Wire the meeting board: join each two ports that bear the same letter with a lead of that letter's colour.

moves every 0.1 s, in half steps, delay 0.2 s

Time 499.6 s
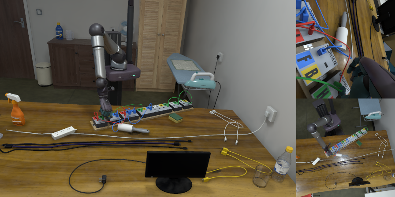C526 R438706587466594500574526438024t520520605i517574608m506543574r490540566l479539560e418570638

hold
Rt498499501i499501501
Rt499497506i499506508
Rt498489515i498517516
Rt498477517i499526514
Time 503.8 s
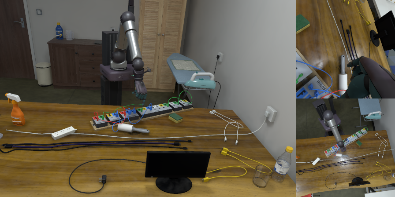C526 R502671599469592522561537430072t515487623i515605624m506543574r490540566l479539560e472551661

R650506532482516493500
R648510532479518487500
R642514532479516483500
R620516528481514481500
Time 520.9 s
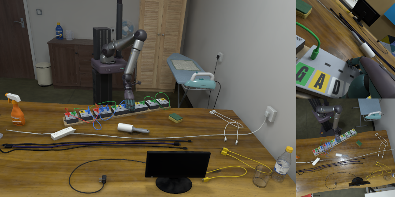C526 R481716650502600498529497404096t510495624i526608623m507608624r487612619l471597606e491585702

Rt507561494l501497501
hold
hold
Rl501501500
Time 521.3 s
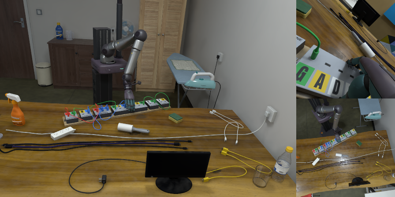C526 R481716650502600498529497404096t510495624i525608623m507608624r487612619l472596606e491585702

hold
hold
hold
hold
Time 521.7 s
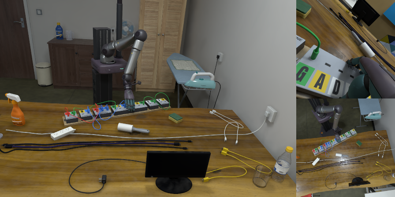C526 R481716650502600498528497404096t510495624i525608623m506608624r487612619l472597606e491585702

hold
hold
hold
hold
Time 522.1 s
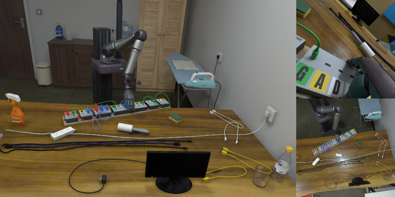C526 R481716650502600498528497404096t510495624i525608623m506608624r486612619l472597606e491585702

hold
hold
hold
hold
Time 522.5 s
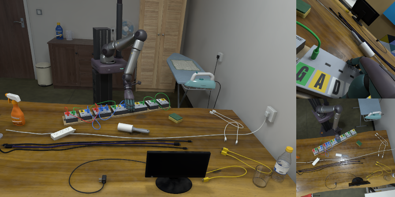C526 R480716650502600498528497404096t510495624i525608623m506608624r486612619l472597606e491585702

hold
hold
hold
hold
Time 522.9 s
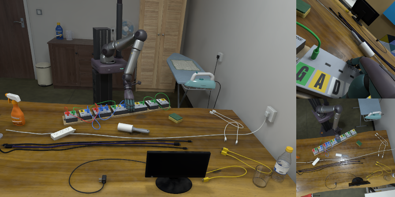C526 R480716650502600498528497404096t510495624i525608623m506607624r486611619l472597606e491585703

hold
hold
hold
hold
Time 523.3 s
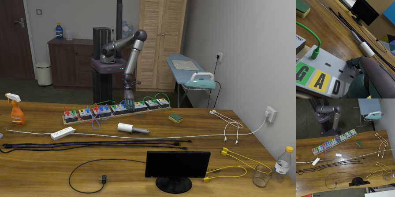C526 R480716650502600497528497404096t510494624i525608623m506607624r486611619l472597606e491585703

hold
hold
hold
hold
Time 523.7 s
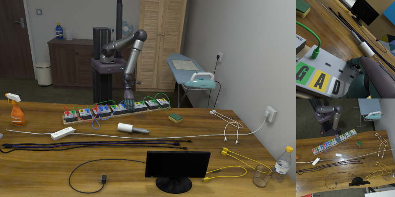C526 R480716650501600498527497404096t510494624i524608623m506607625r486611619l472597606e491585703

hold
hold
hold
hold
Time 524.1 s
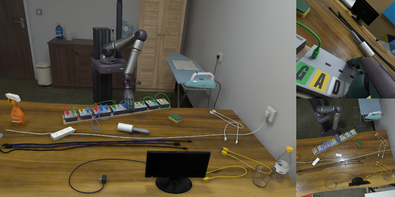C526 R480716650501600498527497404096t511494624i524608623m506607625r486611619l472597606e491585703

hold
hold
hold
hold
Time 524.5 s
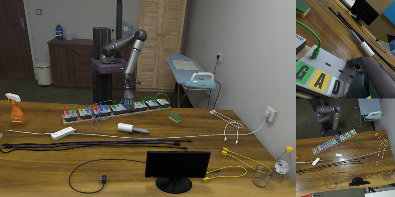C526 R480716650501600498527497404096t511494624i524608623m505607625r486611619l472597606e491585703

hold
hold
hold
hold
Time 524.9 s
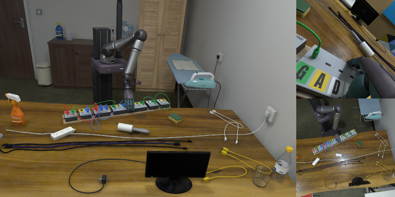C526 R480716650501600498527497404096t511494624i524608623m505607625r486610619l472597606e491585703

hold
hold
hold
hold
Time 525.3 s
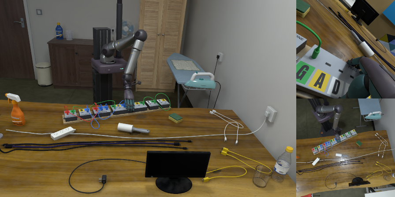C526 R480716650501600498527497404096t511494624i524608623m505607625r486610619l472597606e491585703

hold
hold
hold
hold
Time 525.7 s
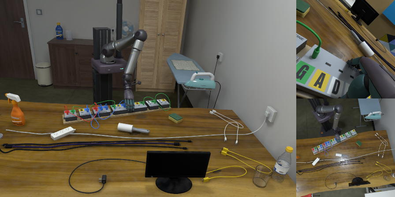C526 R480716650501600498527497404096t512494624i524608623m505607625r486610620l472597606e491585703

hold
hold
hold
hold
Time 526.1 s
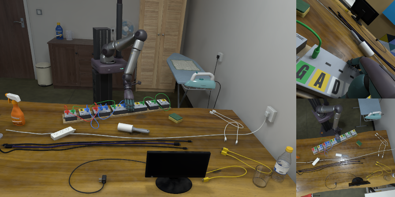C526 R480716650501600498527497404096t512494624i523608623m505607625r486610620l472597606e491585703

hold
hold
hold
hold
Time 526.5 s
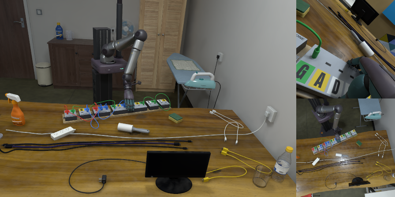C526 R480716650501600498527497404096t512494624i523608623m505607625r486610620l472597606e491585703

hold
hold
hold
hold
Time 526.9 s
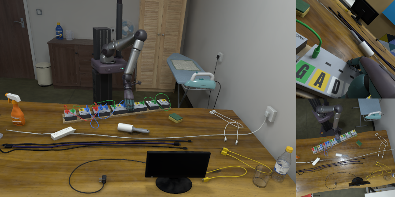C526 R480716650501600498527497404096t513494624i523608623m505607625r486610620l472597606e491585703

hold
hold
hold
hold
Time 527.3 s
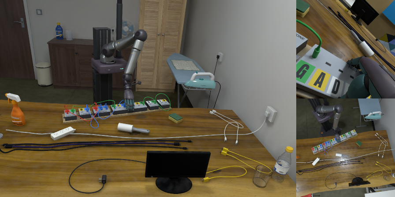C526 R480716650501600498527497404096t513494624i523608623m505607625r486610620l472597606e491585703

hold
hold
R510514493t502538501i498478505m500484501r501496501
R516514493t500506501i500496501m500497500r500499500
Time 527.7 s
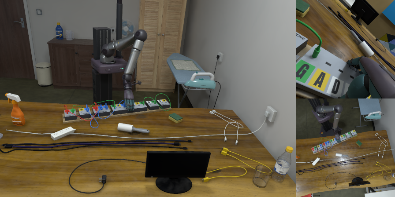C526 R480716650501600498527497404096t513494624i523608623m504606625r486609620l472597606e491585703

Rt500499500i500502499m500502499r500502499l500501499
Rt501499500i501505497m501505498r500505497l500503498
Rt503497499i501509495m501510495r500510495l500508495
R506510498t505487493i500518487m500519487r500519486l499520486
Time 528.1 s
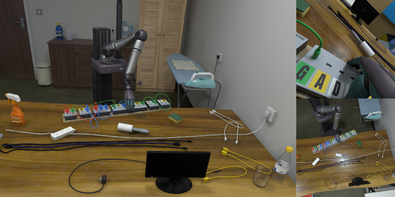C526 R481717650500600498526498403096t510487622i522609622m504608624r486611619l471598605e492585704

Rt507478486i499513491m500514491r501514490l499520485
R500502500t505479484i498507495r501505496l501515487
R496488500t504492493l500506494
R496474500t503502501l500501499
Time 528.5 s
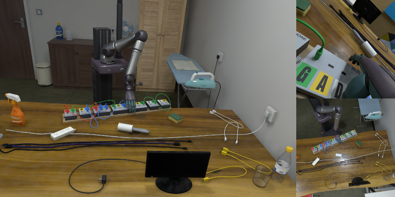C526 R483718649500600500526500404096t517464608i521624612m505624613r487626608l471620589e492586703

R498454500m499500500
R498440500t495504502
R498426500t496502501
R496424500
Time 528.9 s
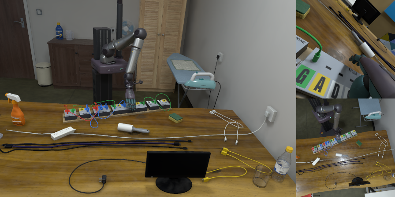C526 R483712649500600500527500404096t518468611i521624613m504625613r487624610l471620589e488579705

R498446500
R498474502
hold
hold
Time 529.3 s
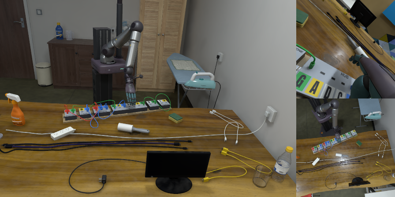C526 R482702650500600500526500404096t515470612i521624613m504625613r487624610l471620589e482569709

R496468498
R488434497498500496500
R470394492494498492500
R445378485491496488500
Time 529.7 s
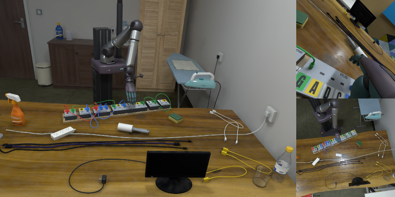C526 R482697649500600500526500404096t515470612i521624613m504625613r487624610l471620589e478565710

R416386472489496485500e360412504
R390410462487494483500e359434482
R375442457489494483500e378462460
R371464455489494485500
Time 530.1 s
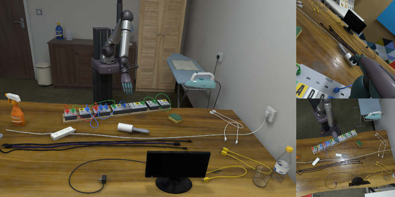C526 R470677645509599494529491405096t515470612i521624613m504625613r487624610l471620589e455550712

R367478455491494486500
R363486453493494488500
R355490450495494488500
R351494448497492490500e442526425
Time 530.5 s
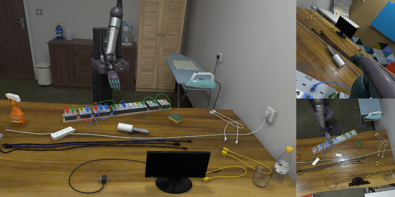C526 R447672636518598488531483406096t515470612i521624613m504625613r487624610l471620589e439548702

R347498446500492492500e446534421
R347500446502494494500
R345502446504494496500
R345504446506496498500
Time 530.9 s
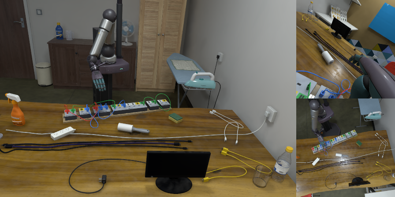C526 R421671626524596488534480408096t515470612i521624613m504625613r487624610l471620589e429553689

R347508444510496499500
R349512444512498501500
R353520444516498501500
R357532446518500503500
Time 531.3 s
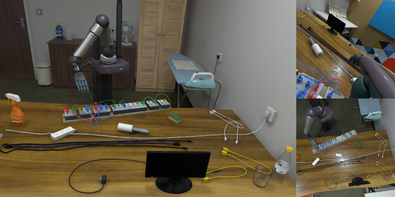C526 R394673616525597494537485408096t515470612i521624613m504625613r487624610l471620589e417563676

R377560453520502503500
R402584461518504503500
R441582475512502503500
R469564488506502502500
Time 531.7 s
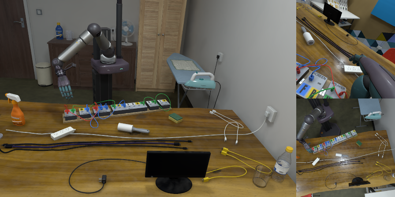C526 R370684607524597507536498407096t515470612i521624613m504625613r487624610l471620589e406579663

R492532496
R500514502
R502502502
hold
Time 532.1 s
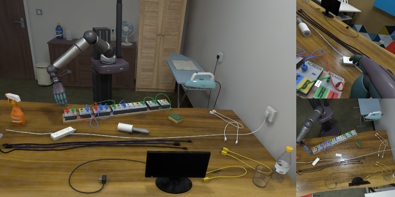C526 R367690606524597509536500407096t515470612i521624613m504625613r487624610l470620589e402587660

hold
hold
hold
R502498504
R502498506
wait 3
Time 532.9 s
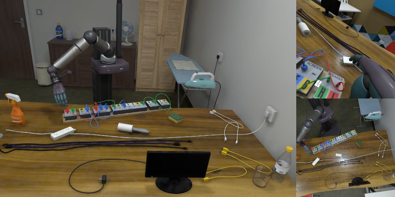C526 R368691606523597509535500407096t515470612i521624613m504625613r487624610l471620589e402586660

R502514504t500504503i500494504m500495504r500496504l501496504
R504532504
R506554506t500504503r500496503
R508568506500500502500m500498501
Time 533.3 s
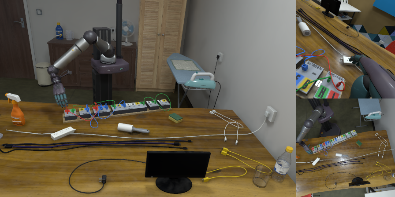C526 R368694606523597509536500407096t515473614i521619616m504620617r488621613l471617592e402588659

R508578506t500502501
R508580506t500503501i500496502m500497501
R506576506t500500499i500501500m500500501
R504566506t500500499i500501499
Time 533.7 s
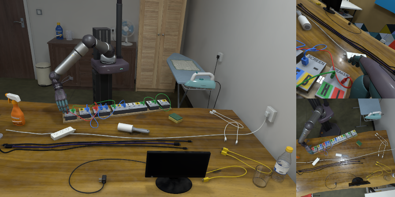C526 R369706607523597509536500407096t515475616i521617617m504619617r488620614l471617593e400596656

R504548504t500499500m500501500
R504532504
hold
hold
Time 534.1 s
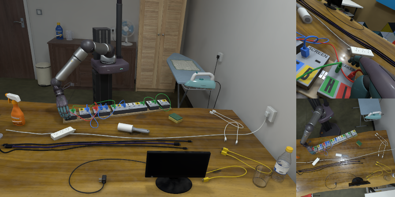C526 R370717607523597509536500407096t515475616i521618616m504619618r488620614l472617593e398602654

hold
Rt500502501i500495503m500493504r500494504l500495504
Rt500513507i500489507m500487507r500488507l500489508
Rt500512507i500490507m500487507r500488507l500489508
Ri500490506m500488504r500488504l501489507
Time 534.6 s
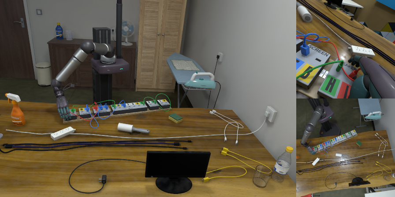C526 R370717607522597509536500407096t515476617i521616618m504616620r488617616l472614595e398603654

Rt500510503i500487503m500489501r500489502l501491506
Rt500502501i500498501m500488500r500487501
Rt500513503i500494502m500499500r500498501l500498501
R500500504t501537505i500486504m500494501r500495501
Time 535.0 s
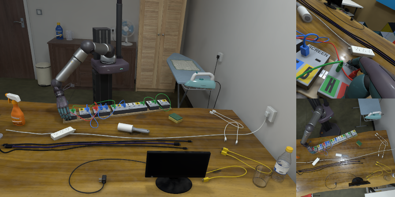C526 R370717607522597509536500407096t515487623i521605624m504602625r488602621l472601604e398603654

Rt502560500i499471505m501488501r500495501
Rt502564497i499467505m501483501r500491501
Rt502564495i499463505m500479500r500489502l500499501
Rm500478500l500498501
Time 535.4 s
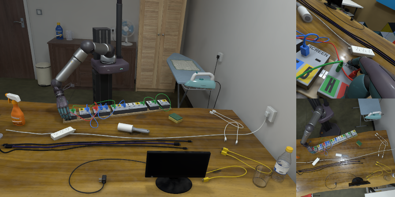C526 R370717607522597509536500407096t515492624i521606624m504603625r487603621l472600605e398603654

hold
Rr501489502
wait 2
R496502502
R488500505
R474498507500504502500
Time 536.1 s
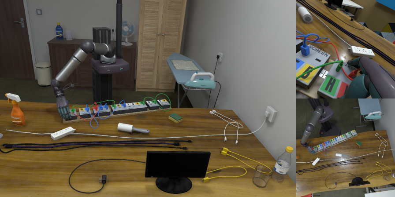C526 R370716607523597509536500407096t515492624i521607624m504603625r488603622l472598606e398603654

R459496512500506502500
R441496515500508502500
R427496518500510502500t501564494m499479500r499491502
R413496521502512504500
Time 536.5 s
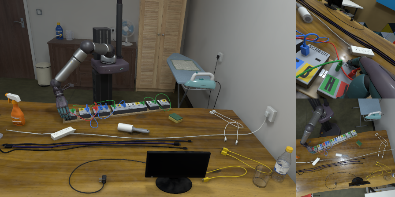C526 R368716608524597508536499407096t519493625i524607624m505604626r489604621l472598606e396604655

R403496523502514504500
R399498523502516504500t494559492i493459507m497475500r500494500
R401502525502516504500
R411506525504514504500t493548490i491454510r500497499
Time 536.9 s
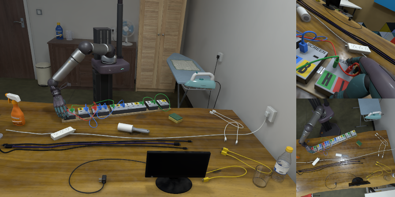C526 R361715609525597507534498406095t527504627i528615620m508613624r488595623l472598606e390605656

R431512520506510502500t497532483i493455499m500487498r500496500l500497502
R445502517504508502500t495459503i500507496m500501500r500492499l500490504
R447496521500508502500t495445507i500522497m500511500r500501499l500496502
R463496516i500524500l501500500
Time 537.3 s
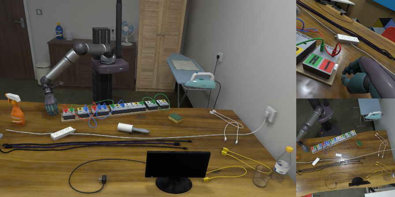C526 R344717614524597506526500404000t520557615i521567626m504579624r488591623l472596606e382609659

R480498509l500503499
hold
hold
R482496509500502500500
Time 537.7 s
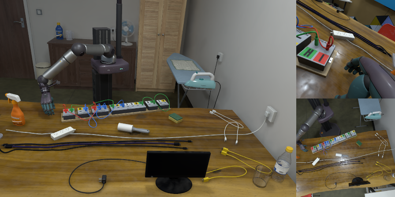C526 R339716615523597506524500403074t515502624i521592625m504592625r488593621l472594608e380610660

R463496514500504500500
R445496521500506500500
R443498521500506500500
R443498521500508500500
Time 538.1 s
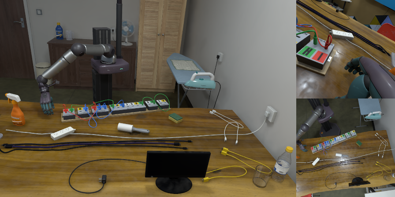C526 R335716617523597506522500403076t515501624i521592625m504592625r488593621l472594608e377611661

R443498521500508500500
R443498521
R443498523498506500500
R445498523498506500500
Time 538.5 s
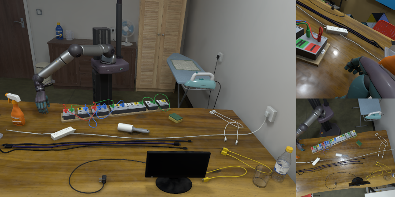C526 R324716620524597505518500402076t515501624i521592625m504592625r488593621l472594608e371615665

R445498523500508500500
R445498523500506500500
R445500525500506500500
R443498525500506500500
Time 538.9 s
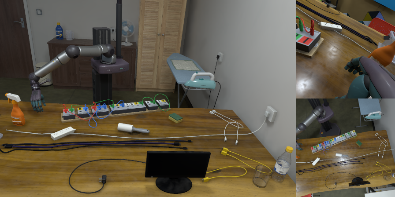C526 R314716624524597504514500401076t515501624i521592625m504592625r488593621l472594608e364619669

R445498523500506500500
R445498523500506500500
R445498523500506500500
R445500525500506500500
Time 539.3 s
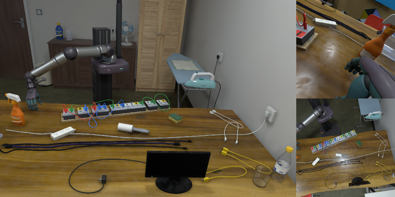C526 R304716628525597503511500401076t515501624i521592625m504592625r488593621l472594608e358624675

R447500525498506502500
R453500523498506502500
R461498520
R471498514500502500500
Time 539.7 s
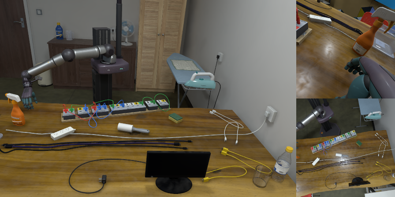C526 R293716632524597502507500400076t515501624i521592625m504592625r488593621l472594608e352630682

R481498511500502500500
hold
R496498504
hold
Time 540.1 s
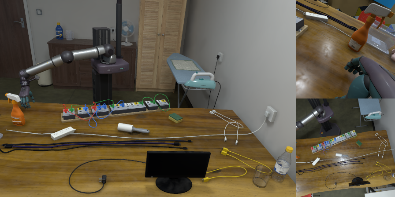C526 R289716634525597501506500400076t515501624i521592625m504592625r488593621l472594608e349634686

hold
hold
Rt500495500i500505500m500505500r500505500l500504498
Rt500485498i500515498m500517499r500516499l500512494
Rt500478494i500527490m500523494r500526492l500521487
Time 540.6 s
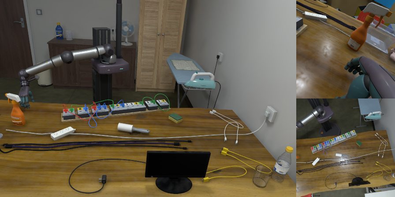C526 R289716634524597501505500400076t515501624i521592625m504592625r488593621l472594608e349634686

R502498500t501474488i500526487m500522490r500526488l499523484
Rt501481490m500516491
Rt498490493m500510494
Rt499497498l499504496
